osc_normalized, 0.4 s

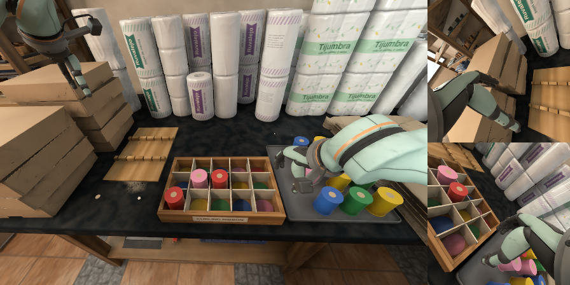R 469 -75 121, 1 0 -100, 90 43 1, 60, tips 13 3 105, 18 75 106, 3 76 105. L 503 453 302, 0 0 -100, -50 -87 0, 81, tips 12 10 103, 18 -89 104, 3 -90 105. Base. Head 14 29. Camera 195 23 449, 73 21 -65, 24 -97 -5

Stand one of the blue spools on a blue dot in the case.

[0.028, -0.519, -0.024, 0.008, 0.002, -0.299, -0.48, 0.000, 0.000, 0.000, 0.000, 0.000, 0.000, 0.000, 0.000, 0.000, 0.000, -0.002, 0.001, 0.000, 0.000, 0.000, -1.00, 0.000, 0.000, 0.000, 0.000, 0.000, 0.000, 0.000, 0.000, 0.000, 0.000, 0.000, 0.000, 0.000, 0.000]
